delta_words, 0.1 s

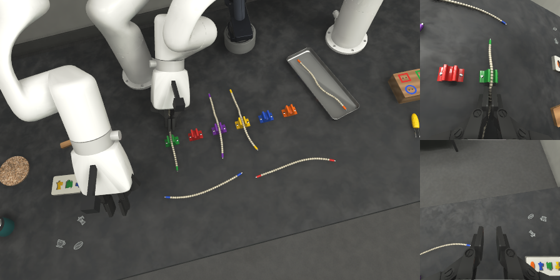R -257 642 143, 5 82 -57, -100 0 -8, 22. L -180 770 401, -12 75 -65, -91 -34 -23, 5. Camera 810, -8 91 40, 100 9 0

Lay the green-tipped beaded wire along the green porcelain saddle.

R right 0 L right 0 close 4
